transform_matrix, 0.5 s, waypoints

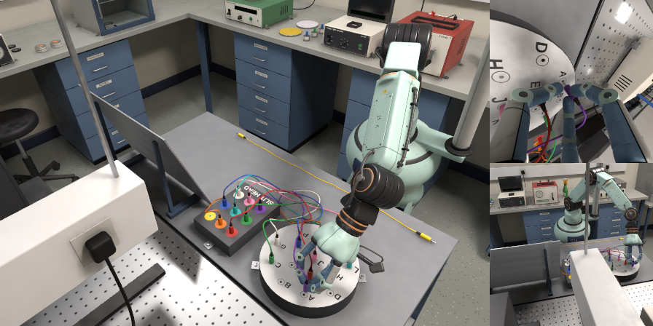R 663 172 85, 58 -14 -80, 78 -18 60, 14, tips 0 -23 146, 11 0 143, -11 1 143. Base. Camera 1043 399 766, -53 -57 -63, -70 71 -4
matrix: 0.234 0.779 0.581 0.663 0.972 -0.184 -0.145 0.172 -0.006 0.599 -0.801 0.085; gripper: 0.014; thumb: 0.000 -0.023 0.146; index: 0.011 0.000 0.143; middle: -0.011 0.001 0.143
base: 0.000 0.000 0.000

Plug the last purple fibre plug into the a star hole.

matrix: 0.234 0.783 0.576 0.666 0.972 -0.181 -0.149 0.168 -0.013 0.595 -0.804 0.078; gripper: 0.000; thumb: 0.000 -0.022 0.146; index: -0.004 -0.001 0.136; middle: 0.005 -0.001 0.135
